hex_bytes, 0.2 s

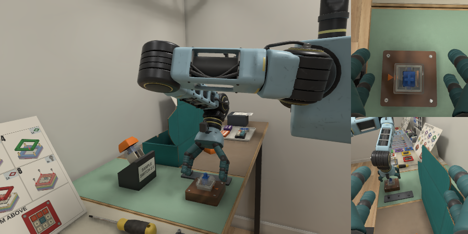R 184 34 1044, -57 15 -81, -81 8 58, 95, tips 19 -55 131, 19 56 132, -19 56 132, -19 -56 132. L 68 302 633, -25 82 -52, -90 0 43, 95, tips 19 55 132, 19 -56 132, -19 -56 132, -19 56 132. Base. Camera 378, -1 21 98, 100 5 0

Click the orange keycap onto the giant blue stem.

6ED7FB8905C073F8724F68008697FC80079E80080079E80080086280090186C6F58008008004E68007958018008697FF8008627FD8007AB7FE800800800
